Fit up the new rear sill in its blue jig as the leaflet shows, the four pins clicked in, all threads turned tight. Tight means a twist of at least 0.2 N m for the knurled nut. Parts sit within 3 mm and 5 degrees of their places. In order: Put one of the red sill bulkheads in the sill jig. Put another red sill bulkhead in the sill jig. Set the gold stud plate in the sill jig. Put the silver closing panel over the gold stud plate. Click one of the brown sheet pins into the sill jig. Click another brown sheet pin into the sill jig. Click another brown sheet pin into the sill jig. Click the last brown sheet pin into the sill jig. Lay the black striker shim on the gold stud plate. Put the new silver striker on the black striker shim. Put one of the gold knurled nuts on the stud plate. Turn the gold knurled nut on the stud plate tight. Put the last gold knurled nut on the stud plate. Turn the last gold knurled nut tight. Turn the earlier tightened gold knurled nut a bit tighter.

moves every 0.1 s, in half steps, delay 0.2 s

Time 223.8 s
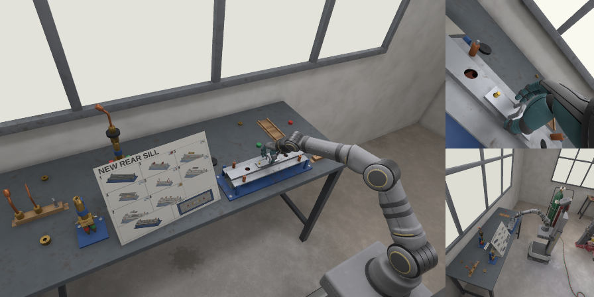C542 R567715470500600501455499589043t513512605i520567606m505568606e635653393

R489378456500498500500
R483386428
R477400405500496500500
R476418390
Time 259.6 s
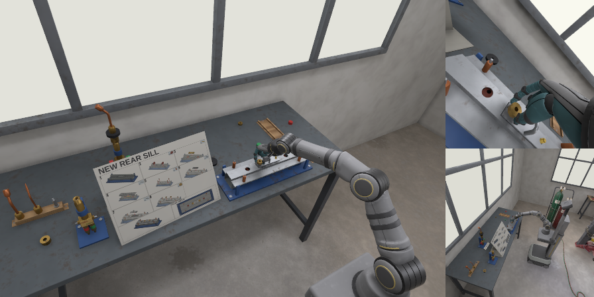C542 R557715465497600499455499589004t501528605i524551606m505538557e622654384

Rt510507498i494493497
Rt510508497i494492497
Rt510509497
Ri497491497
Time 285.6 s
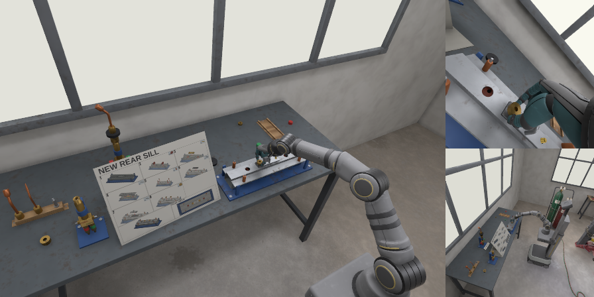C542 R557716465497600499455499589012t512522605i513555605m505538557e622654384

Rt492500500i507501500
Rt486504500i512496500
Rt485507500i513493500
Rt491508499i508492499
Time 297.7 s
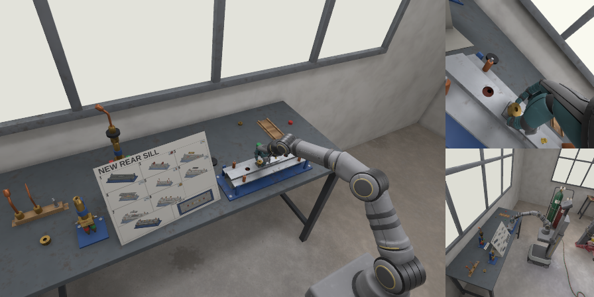C542 R557716465497600499455499589016t508519605i517559605m505538557e622654384

Rt504510499i497491498
Rt508511499i494490497
Rt508506500i494492498
Rt509505500i495493498
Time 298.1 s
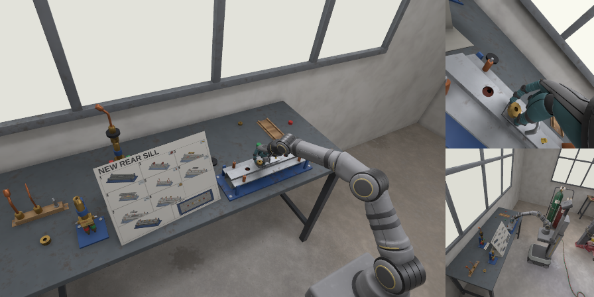C542 R557716465497600499455499589003t499528605i526551605m505538557e622654384

Ri495493498
Rt509505499i494493497
Rt510506498i494493497
Rt511506498i494493497
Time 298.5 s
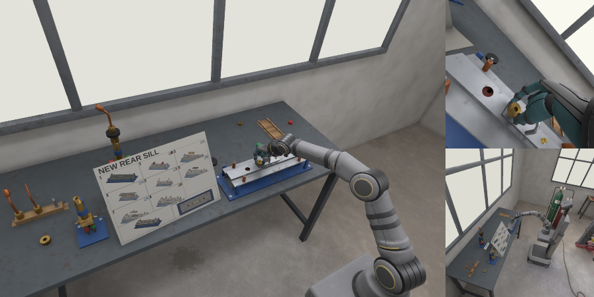C542 R557716465497600499455499589004t501528605i524552605m505538557e622654384

Rt511507497i494492497
Rt510508497
Rt509509497
Rt505499500i498501500
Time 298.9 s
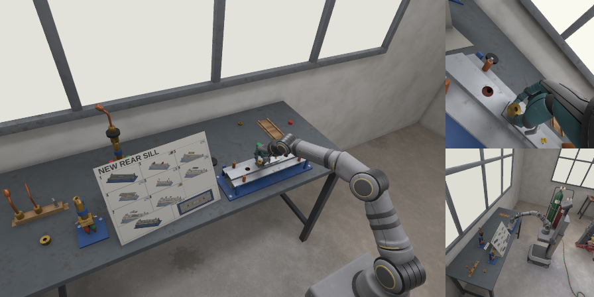C542 R557716465497600499455499589009t506524605i517554605m505538557e622655384

Rt504497500i498504500
Rt503496500i499505500
Rt498497500i502503500
R500500500t491500500i508500500
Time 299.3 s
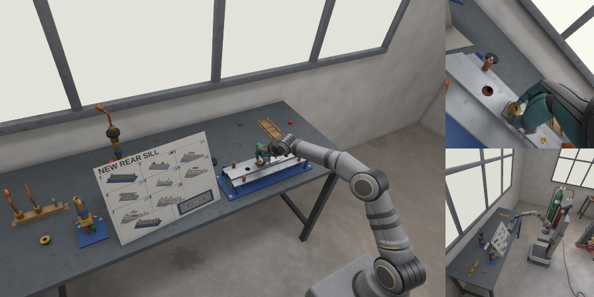C542 R558716465497600499455499589013t511521605i513556605m505538557e622654384

Rt486505500i513496500
Rt486508500i513493500
Rt493509500i507492500
Rt502510500i500491499
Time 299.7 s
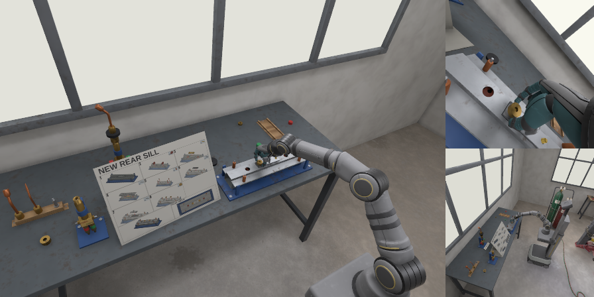C542 R557716465497600499455499589015t505520605i520558605m505538557e622654384

Rt508511499i495490497
Rt510507500i494492498
hold
Rt509505500i495493498
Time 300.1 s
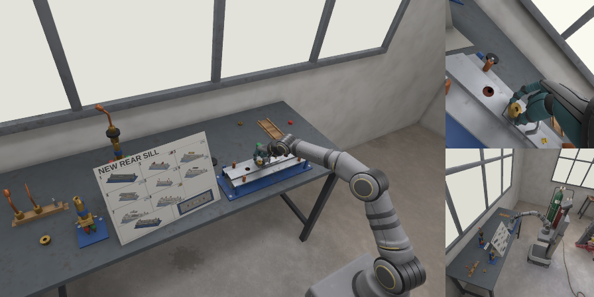C542 R557716465497600499455499589002t499529605i526550605m505538557e622655384

Rt509505499i494493497
Rt510506498
Rt510506498i493493497
Rt510508498i494492497
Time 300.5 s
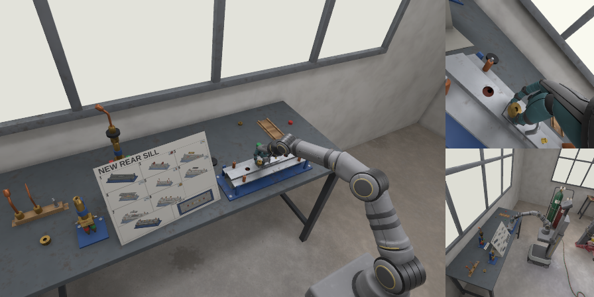C542 R557716465497600499455499589005t502527605i523552606m505538557e622654384

Rt510509498i494492497
Rt509510497
Rt505500499i498500499
Rt503498499i499503500
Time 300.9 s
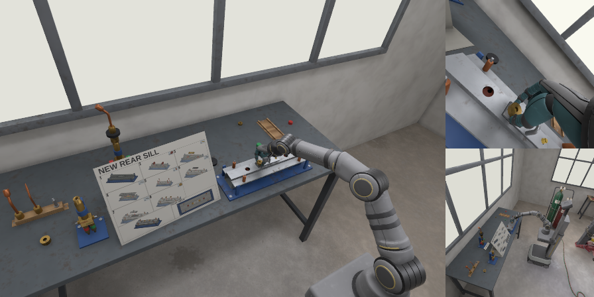C542 R557716465497600499455499589010t508523605i515555606m505538557e622655384

Rt502496500i499505500
Rt500497500i501504500
Rt493499500i506501500
Rt487503500i511497500
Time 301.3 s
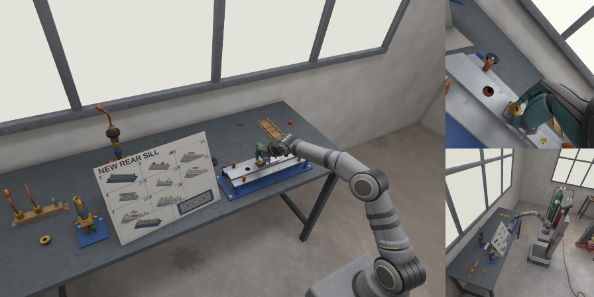C542 R557716465497600499455499589014t513521605i513557605m505538557e622654384

Rt485507500i513493500
Rt490508500i509493500
Rt498509499i502492499
Rt506511499i496490498
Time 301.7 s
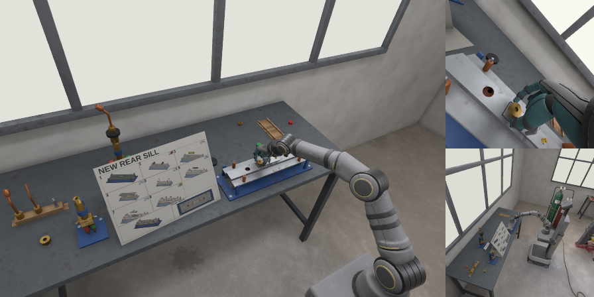C542 R557716465497600499455499589013t501521605i523557605m505538557e622654384

Rt508511499i494490497
Rt509505500i496493498
Ri496494498
Rt509504499i495494497
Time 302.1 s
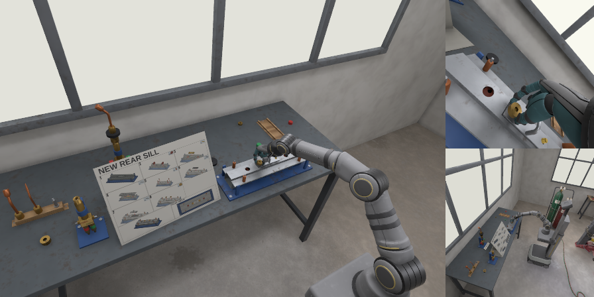C542 R557716465497600499455499589001t499530604i525550605m505538557e622655384

Rt510505499i494494497
Rt511505498i494494497
Rt511506498i494493497
Rt510508497i494493497
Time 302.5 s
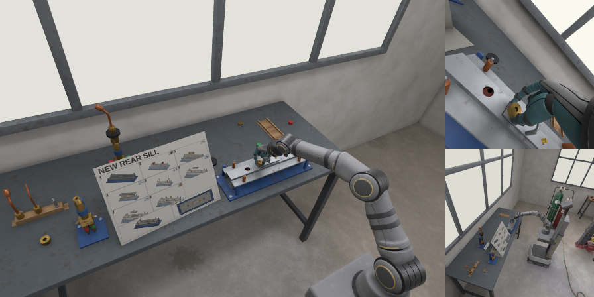C542 R557716465497600499455499589005t502527605i522552605m505538557e622655384

Rt510509498
Ri498491498
Rt504499500i498502500
Rt503497499i499505500
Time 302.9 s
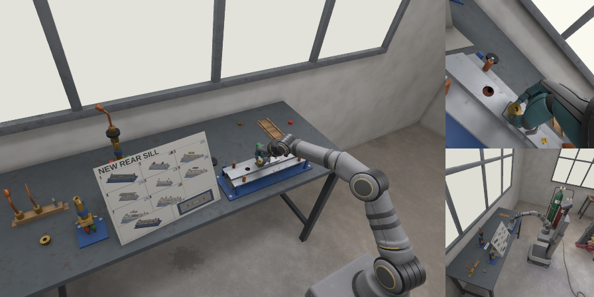C542 R557716465497600499455499589010t509523605i514554605m505538557e622655384

Rt502496500
Rt497498500i504503500
R502500501t489501500i509499500
Rt485505500i513495500
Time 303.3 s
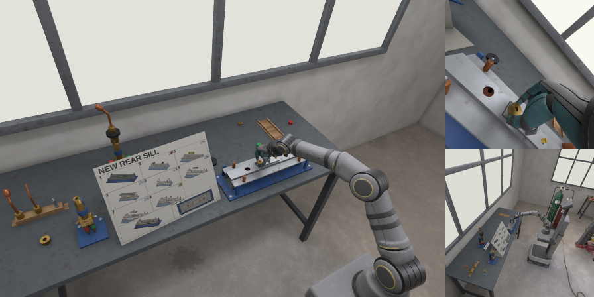C542 R557716465497600499455499589015t513520605i512558605m505538557e622654384

Rt487507500i512493500
Rt495509500i506492500
Rt503510500i498491499
Rt508511499i494489497
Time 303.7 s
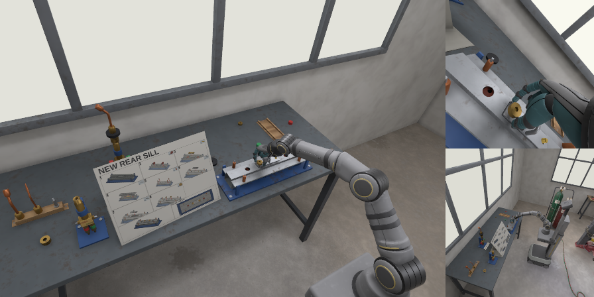C542 R557716465497600499455499589012t499522605i525555605m505538557e622655384

Rt509507500i494492498
Ri495493498
Rt509505499i495494497
Rt510505499i495494497
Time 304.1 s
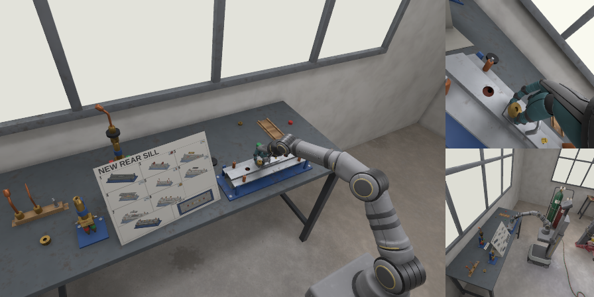C542 R557716465497600499455499589002t500529605i525550605m505538557e622655384

Rt510505498i494494497
Rt511506498i494494497
Rt512507498i494493497
Rt511508498i495492498
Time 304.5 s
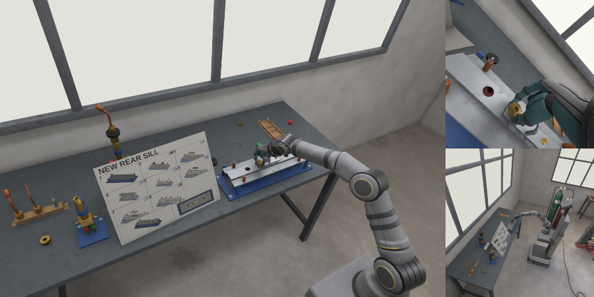C542 R557716465497600499455499589005t502527605i521552605m505538557e622655384

Rt510509498
Rt506509498i499492498
Rt505505499i499497499
Rt504498499i499503499
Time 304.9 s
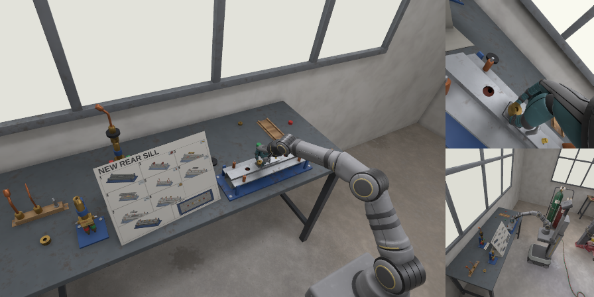C542 R557716465497600499455499589010t509523605i514554605m505538557e622655384

Rt504496500i498505500
hold
Rt501498500
Rt499499500i500501500
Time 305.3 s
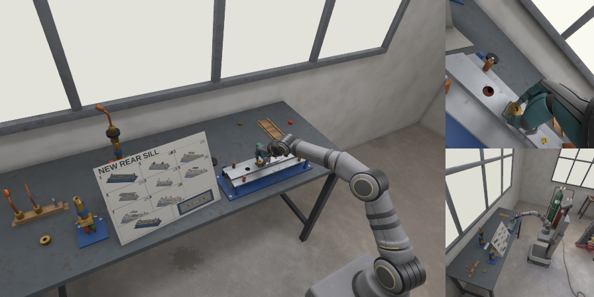C542 R557716465497600499455499589014t512521605i513557605m505538557e622655384

hold
Rt501500500
Rt501500500m500499503
hold
Rt500499500i501501500m500500502
R500488500t500495500i501505500m500500502
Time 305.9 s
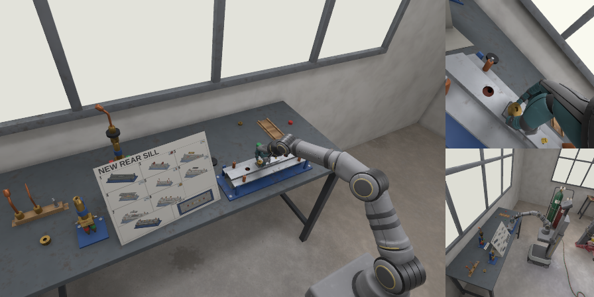C542 R557716465497600499455499589017t513519605i512560605m505537559e622655384

R500472500m500500502
R500458500i500504500m500499503
R503452499
R502460501m500500501
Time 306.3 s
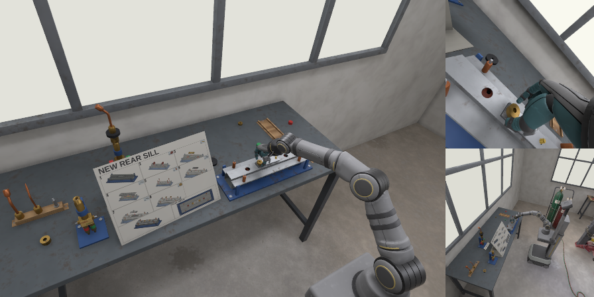C542 R557714465497600499455499589022t513515605i513564605m505537561e622654384

hold
hold
hold
hold
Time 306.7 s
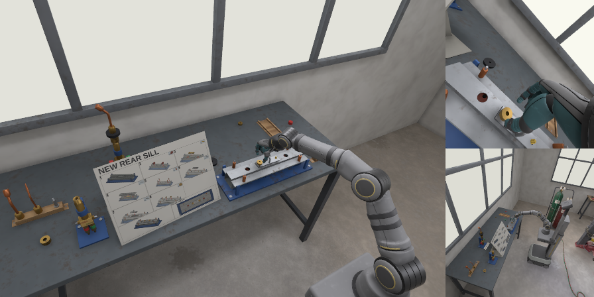C542 R557708465497600499455499589024t513514605i513565605m505537563e623653383

hold
B504499500
B512496500
B523492500
B533489501
B542486501
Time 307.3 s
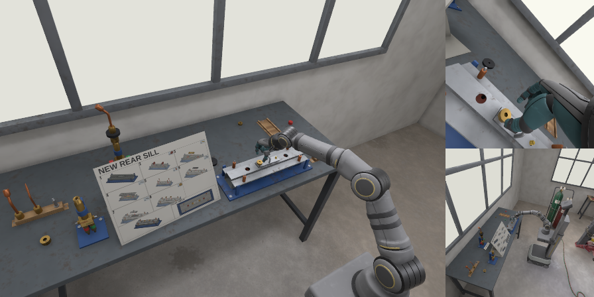C542 R557708466497600500455499589024t513514605i513565605m505537563e622653385

B550483501
B557480501
B562479501
B566478501
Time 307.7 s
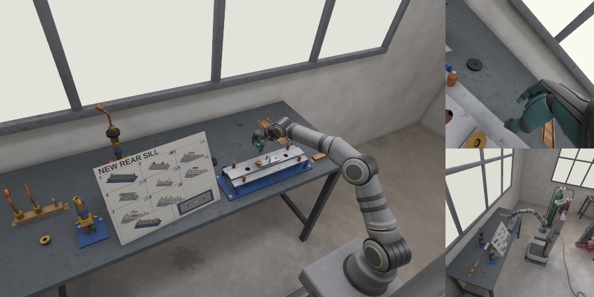C542 R554708483497600500455499589024t513514605i513565605m505537563e619653401

B568477501
B568477501
B566478500
B563479500
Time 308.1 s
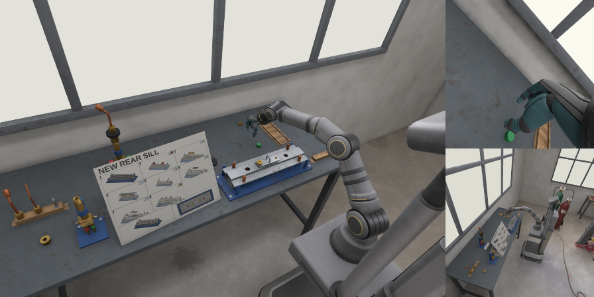C542 R549708510497600499454499589024t513514605i513565605m505537563e615653429

B558480501
B552482501
B544485501
B536488500
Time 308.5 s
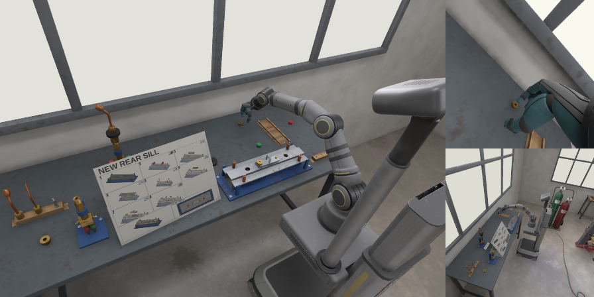C542 R544708538497600499454499589024t513514605i513565605m505537563e610653456

B526492500
B515495500
hold
hold
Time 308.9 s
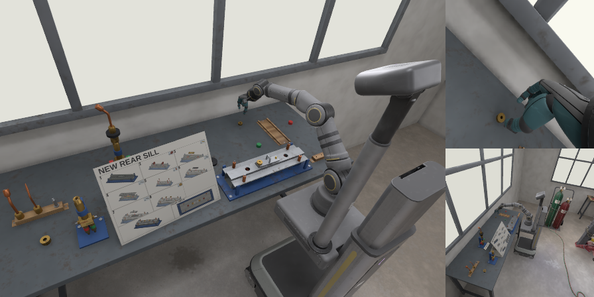C542 R541709554497600499454500589024t513514605i513565605m505537563e607653472

hold
hold
R502500501
hold
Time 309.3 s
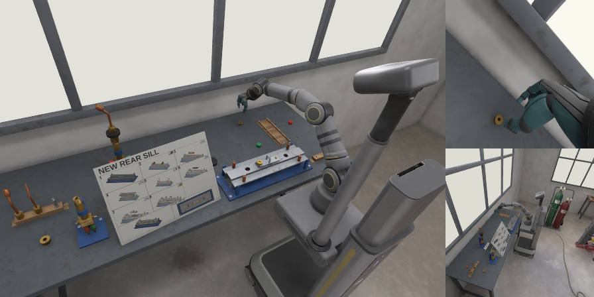C542 R541708555497600499454499589024t513514605i513565605m505537563e607653473

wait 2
R503526508
R502552517501500498500
R503578524500498496500
R504586527
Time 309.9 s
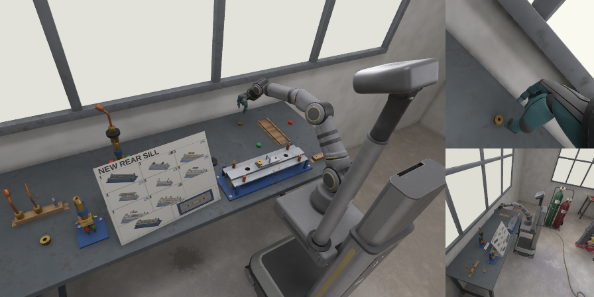C542 R541709555497600499454499589024t513514605i513565605m505537563e607653473

R505582525
R505572521501500498500
R504558513
R503544508
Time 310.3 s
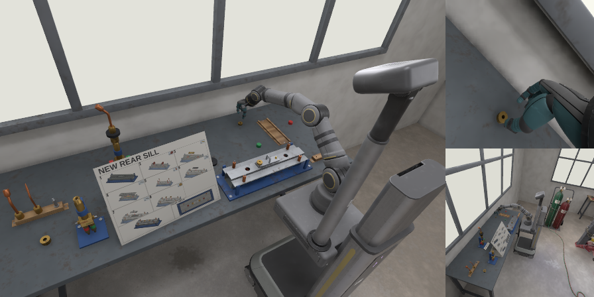C542 R542721559499600499453500589024t513514605i513565605m505537563e605659477

R501526503
hold
hold
hold
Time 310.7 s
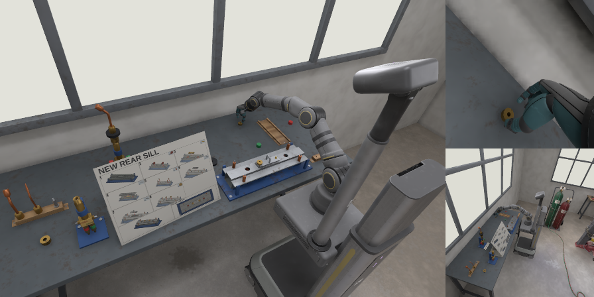C542 R542730561500600500454500589024t513514605i513565605m505537563e604663479

hold
R504514502
R507528504501498498500
R507536504
R505532503
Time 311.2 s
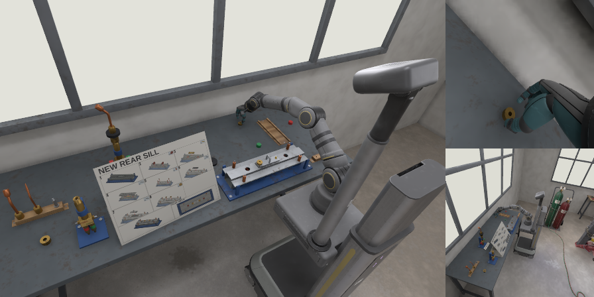C542 R542730560500600500454500589024t513514605i513565605m505537563e604663479

R502520501
R500510500
hold
hold
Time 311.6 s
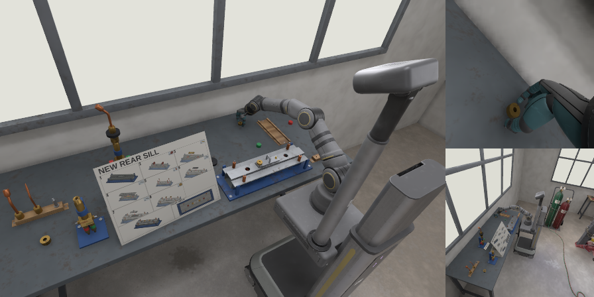C542 R543736561501600500453500588024t513514605i513565605m505537563e604665480

R501500498t500503500i500497500
R499500497t500506500i500495500
hold
Rt500505500i500495500
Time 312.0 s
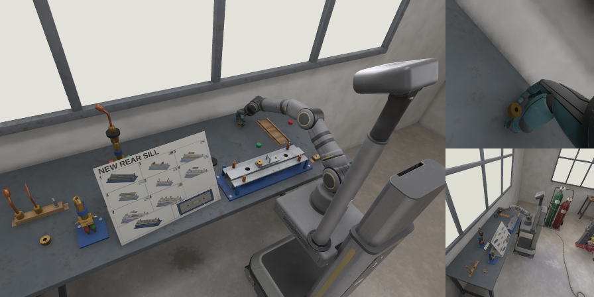C542 R543736561501600500453500588022t513515605i513564605m505537563e604665480

Rt500505500i500495500
Rt500505500i500495500
Rt500505500i500495500
Rt500501500i500499500
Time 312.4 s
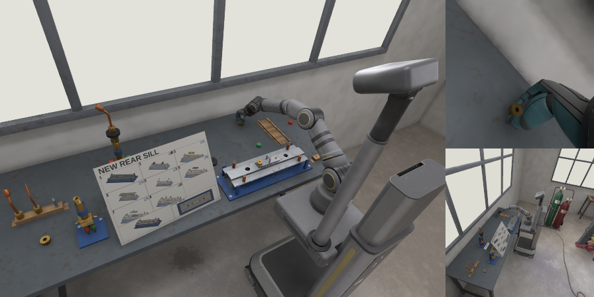C542 R543736561501600500453500588013t513521605i513558605m505537563e603665480

Rt500505499i501495499m500500499
Rt500509497i501490497m500500497
Rt500513496i501487496
Rm500500497
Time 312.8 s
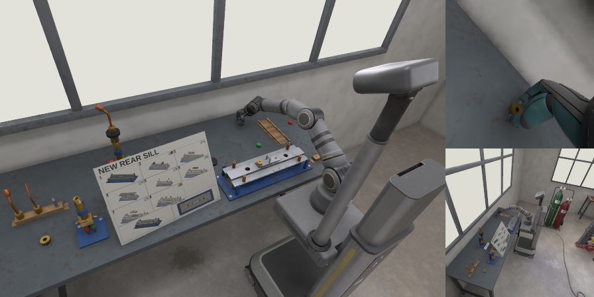C542 R543736561501600500453500588011t513523605i513556606m505537562e603665480

Rt501513496i502487496m500500497
hold
Rt501512497m500500497
hold
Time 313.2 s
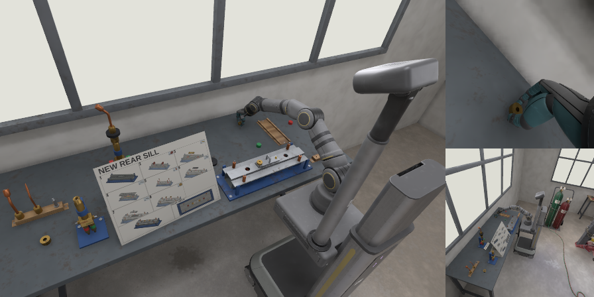C542 R543736561501600500453500588009t513524604i513555605m505537558e603665480

hold
R502480496m500500498
R505462491
R513442480502502501500
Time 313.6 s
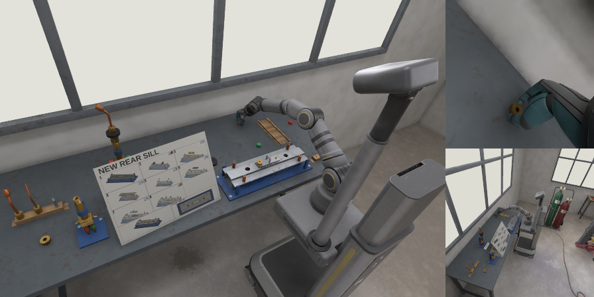C542 R543736561501600500453500588010t513524604i513555605m505537556e603665480

R520432465m500501498
R527422453
R531416444501502503500
R532418442
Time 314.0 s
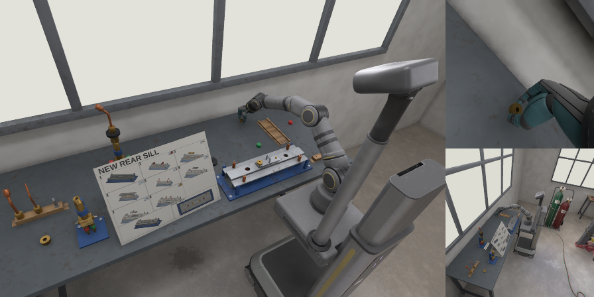C542 R545728557500600501454499589010t513524604i513555605m506537554e605659477

R529422445
R527432453
R523444460500500500500
R516462474
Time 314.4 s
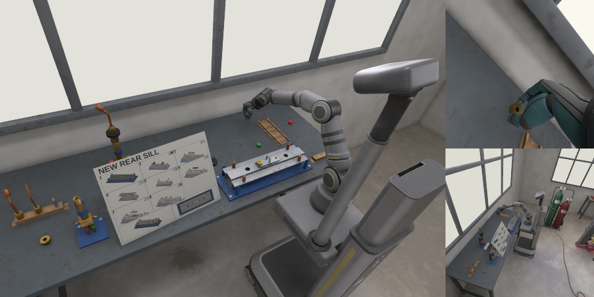C542 R549715548499600502454498589010t513524604i513555605m506538553e611647468

R507480486
hold
hold
hold
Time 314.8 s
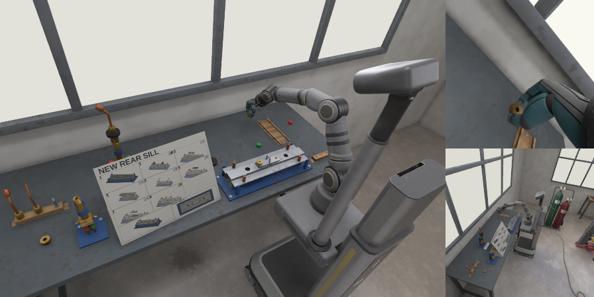C542 R552709544499600502454498589010t513524604i513555605m506538553e614642462

B497500500
B489502500
B477503500
B465505500
B454507500
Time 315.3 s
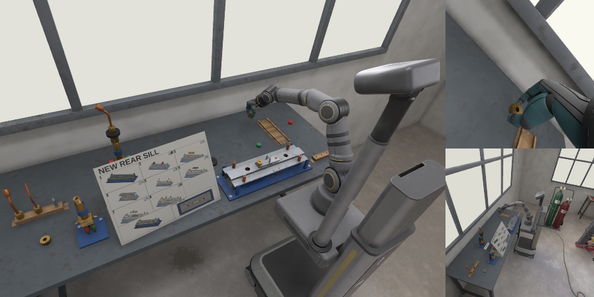C542 R552710542499600501454498589010t513524604i513555605m506538553e615642461

B445509499
B438509499
B434509500
R503498499 B432510500
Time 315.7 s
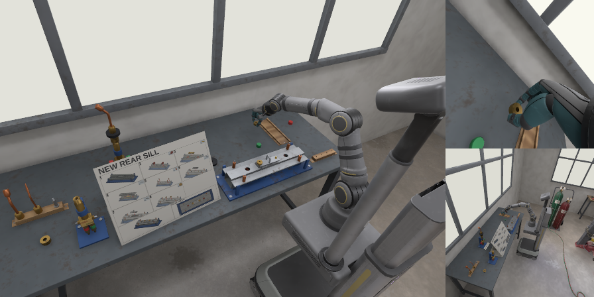C542 R559709523499600501454498589010t513524604i513555605m506538553e620642444

B432510500
B435510499
B440509500
B447508500
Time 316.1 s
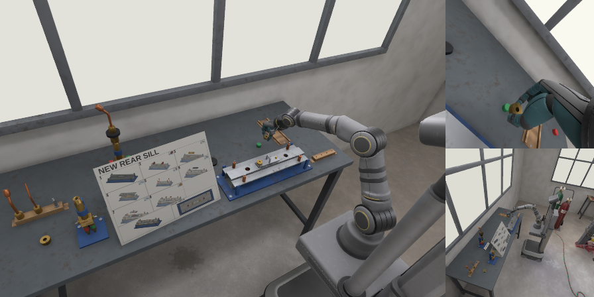C542 R569709497499600502454498589010t513524604i513555605m506538553e630642418

B456506500
B468505499
B480503500
hold
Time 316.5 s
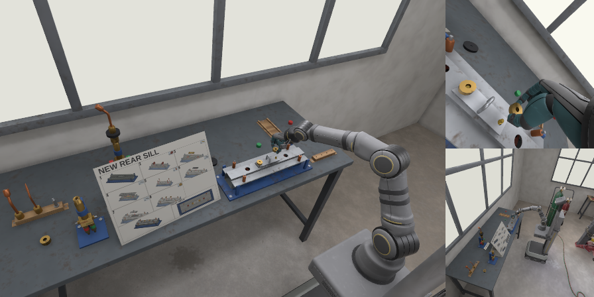C542 R576709477499600502455498589010t513524604i513555605m506538553e638642397

hold
hold
hold
hold
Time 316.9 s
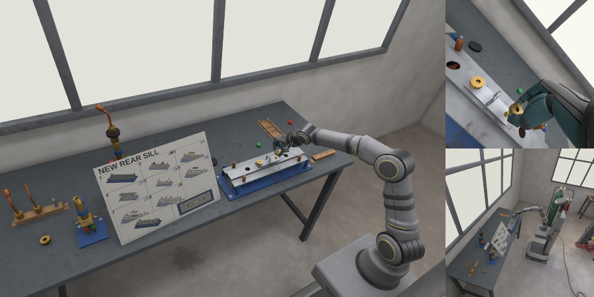C542 R577709474499600502454498589010t513524604i513555605m506538553e639642392

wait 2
R502506505
R504512509
R504516509498500499500
R503516506
